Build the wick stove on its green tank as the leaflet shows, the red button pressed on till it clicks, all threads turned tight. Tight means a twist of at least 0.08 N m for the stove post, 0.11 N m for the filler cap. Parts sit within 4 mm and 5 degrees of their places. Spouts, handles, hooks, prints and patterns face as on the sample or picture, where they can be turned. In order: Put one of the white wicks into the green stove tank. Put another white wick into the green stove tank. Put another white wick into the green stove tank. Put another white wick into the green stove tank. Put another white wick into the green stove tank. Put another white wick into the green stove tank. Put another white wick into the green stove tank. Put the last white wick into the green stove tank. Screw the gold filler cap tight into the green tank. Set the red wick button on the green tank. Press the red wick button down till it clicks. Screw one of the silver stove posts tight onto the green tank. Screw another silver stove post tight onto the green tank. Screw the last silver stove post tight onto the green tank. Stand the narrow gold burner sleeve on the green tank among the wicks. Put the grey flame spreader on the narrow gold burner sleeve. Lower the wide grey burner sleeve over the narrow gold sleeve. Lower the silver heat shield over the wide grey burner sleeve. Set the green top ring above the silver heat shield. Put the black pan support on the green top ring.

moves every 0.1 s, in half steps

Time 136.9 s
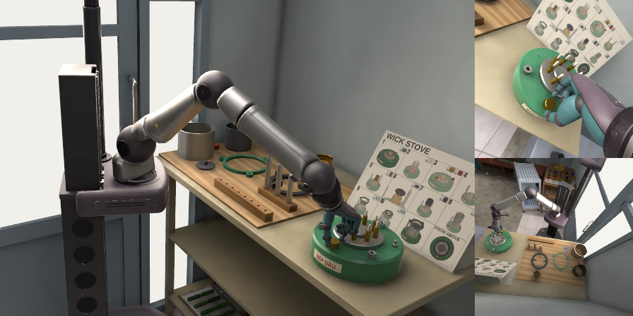C522 R575673544500600499579501561021t515521624i515571625m506543574r490541565l479539559e491587569

R492514498502370500500i500502501
R492512498502410502500i500503500
R492508500
hold
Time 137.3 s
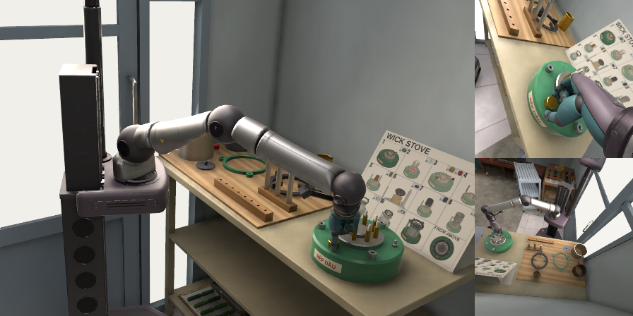C522 R575674544500600500523500597023t515521624i515573625m506544574r490541566l479539559e499605562

Ri500499500
hold
Rt500503500i500498500
R498500502500502500500t500505500i500495500
